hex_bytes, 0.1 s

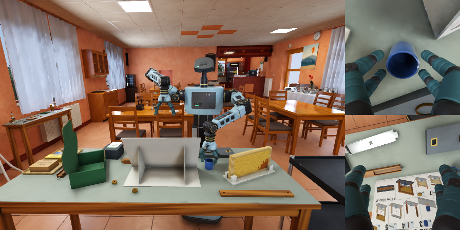R -58 268 1150, 0 100 0, 98 0 -19, 112, tips 19 -66 131, 19 66 131, -19 66 131, -19 -66 131. L 222 534 956, 1 100 0, -85 0 52, 57, tips 19 36 131, 19 -37 131, -19 -37 131, -19 37 131. Base. Camera 590, 0 24 97, 100 2 0

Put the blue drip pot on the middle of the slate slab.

8008008008008008000008008008008008008008008008008008008007FB7FE81A8008008007C8800800800800800800800800800800800800800800800
